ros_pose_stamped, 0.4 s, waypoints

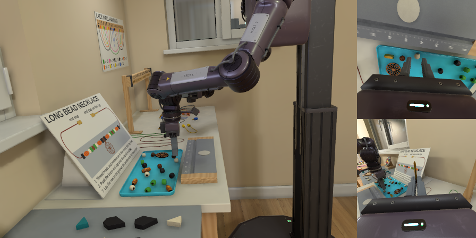R 457 -174 200, 71 71 0, 71 -71 -1, 4. L 439 162 51, 0 0 -100, -8 100 0, 26. Base. Camera 305 1141 417, 11 -96 -24, -99 -9 -8
right_pose: {position: {x: 0.4569, y: -0.1743, z: 0.2004}, orientation: {x: -0.653, y: -0.268, z: -0.654, w: 0.273}}
right_gripper: {position: 0.0037}
left_pose: {position: {x: 0.4393, y: 0.1620, z: 0.0508}, orientation: {x: -0.038, y: 0.999, z: -0.001, w: 0.000}}
left_gripper: {position: 0.0264}
base: {forward: 0.0000, left: 0.0000, turn_left: 0.000}

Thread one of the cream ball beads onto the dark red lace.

right_pose: {position: {x: 0.4568, y: -0.1743, z: 0.2005}, orientation: {x: -0.653, y: -0.269, z: -0.654, w: 0.272}}
right_gripper: {position: 0.0000}
left_pose: {position: {x: 0.4401, y: 0.1626, z: 0.0412}, orientation: {x: -0.042, y: 0.999, z: -0.001, w: 0.000}}
base: {forward: -0.0001, left: 0.0002, turn_left: 0.000}
